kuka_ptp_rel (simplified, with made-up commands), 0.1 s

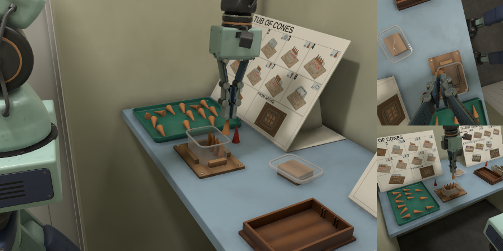R joints -7 28 8 105 -9 53 -75, 469 93 132, -9 -8 -99, -99 -9 9, 4. Torso joints 346. Camera 128 -667 476, 28 86 -42, 95 -31 0

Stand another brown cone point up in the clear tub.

PTP_REL {A1 -0.88, A2 -0.59, A3 0.00, A4 1.37, A5 -0.59, A6 0.07, A7 1.12}
GRIP(1.3)
